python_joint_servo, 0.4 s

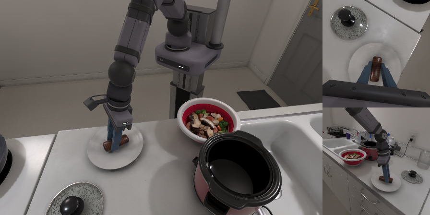R joints -15 44 87 -18 38 -131, 599 87 33, 26 -13 -96, -37 -93 2, 34. Torso joints 874. Camera 776 443 537, -58 -44 -68, -60 80 -1
arm.servo_j([-0.254, 0.772, 1.513, -0.313, 0.658, -2.283])
arm.gripper.move(0.034)
torso.move(0.874)

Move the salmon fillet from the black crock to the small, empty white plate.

arm.servo_j([-0.259, 0.794, 1.497, -0.327, 0.664, -2.269])
arm.gripper.move(0.033)
